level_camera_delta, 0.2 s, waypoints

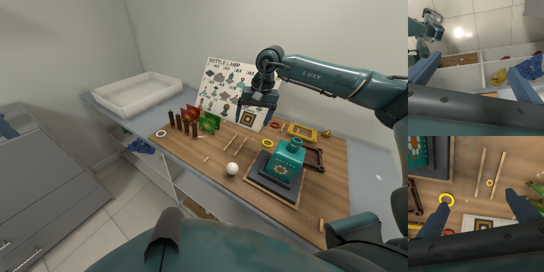R 179 310 420, -1 100 0, -97 -1 22, 94. L -423 211 185, 1 100 -1, -53 1 85, 110. Base. Head -12 43. Camera 477, 0 68 73, 100 0 0

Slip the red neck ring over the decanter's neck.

R595527493487587510472 L500499499500500499500 B500500500 E501500
